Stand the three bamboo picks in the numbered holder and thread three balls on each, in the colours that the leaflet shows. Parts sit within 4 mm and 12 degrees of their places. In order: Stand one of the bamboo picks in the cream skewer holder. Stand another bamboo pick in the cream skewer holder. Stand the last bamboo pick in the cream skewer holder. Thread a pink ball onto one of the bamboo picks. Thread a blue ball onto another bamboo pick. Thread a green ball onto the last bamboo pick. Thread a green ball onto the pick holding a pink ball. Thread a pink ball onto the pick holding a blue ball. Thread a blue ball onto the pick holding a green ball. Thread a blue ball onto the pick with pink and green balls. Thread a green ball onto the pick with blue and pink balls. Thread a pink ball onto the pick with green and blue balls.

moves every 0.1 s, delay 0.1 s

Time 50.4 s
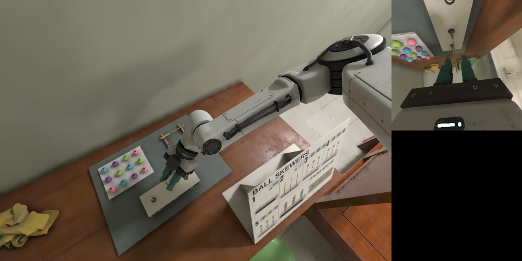C561 R477634274452570448568492427024e581554318 E470560

R500477511486521486500
R500481514485521486500
R500485517485521487500
R499489519486521487500e504490501
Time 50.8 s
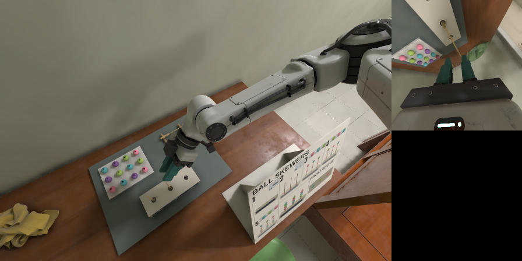C561 R477623279451570448540465415024e584548318 E470560

R499493520486521487500e501489502
R499495521485520487500
R499498522485520487500
R499501522485520487500
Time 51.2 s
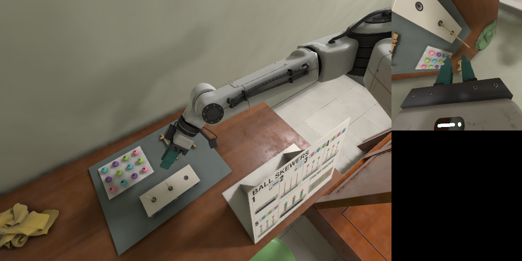C561 R477620287448569449504443418024e585544319 E470560

R498503522485521487500
R498504522485521487500
R499505521485520487500e493495503
R499506521485520487500e493496503
